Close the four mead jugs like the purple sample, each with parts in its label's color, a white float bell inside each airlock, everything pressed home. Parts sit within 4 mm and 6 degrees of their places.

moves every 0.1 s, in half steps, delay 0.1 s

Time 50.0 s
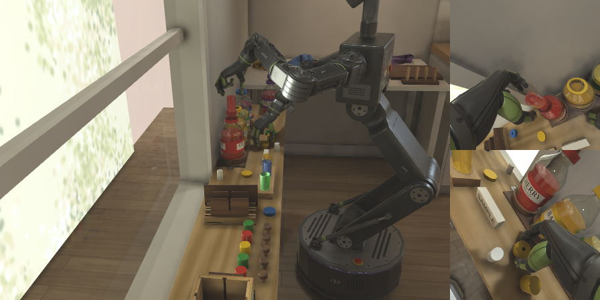C525 R531693679500600500407500463038t515518625i524571626m506571626r490540566l478539560e591636755 L501623647500600502598501481056t515489624i523418626m506419625r490459561l479462557e558598572

R504494499t500509498i499498499m500496498l501501499 L572522428498524501500r500500502l500500502
R502474499t501517497i499495498m500493497r500500497l501501497 L567550436498524501500r500500502
R501448502t501519496i499492498m500491497 L557568446500524500500r500500502e614528456
R507426502497500503500r500500497l501500497 L551580457500524500500r500500502l500499501e609524466
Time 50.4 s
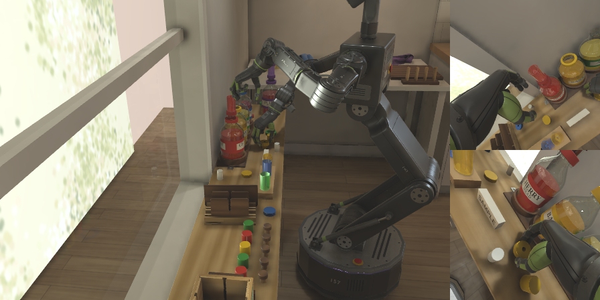C525 R531689678500600500407500463036t515520624i523570625m506571625r490540564l479540558e590634756 L515630631499600501593501463056t515489624i523418626m506418625r490459564l479462559e582603559

R513410500498502507500r500500497 L546586461500524500500e598518478
R508400499497504510500r500500497l500500498 L543592466500524500500e588510486
R500404500496504508500r500500497l500500498 L540598469498524501500e575504491
R488406502498504507500e480432505 L534598471498524501500e556500495
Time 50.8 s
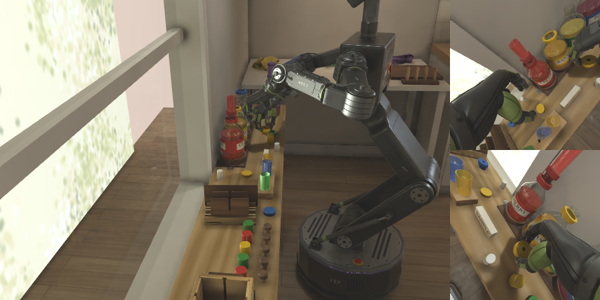C525 R532670678494600498407494465035t515520624i524570625m506571625r490540560l479540555e588625760 L525650623500600501584501446056t515489624i523418626m506418625r490459566l478461560e601606555

R476406504498504507500r500501497l500501498e480412503 L529594475498524501500e537500498
R463410504496502508500e482408498 L525580481498520501500
R455414505496502508500e487416494 L519560487500514500500
R446424508496504508500r499501499l500501498e492438488 L511530494500508500500e502492499
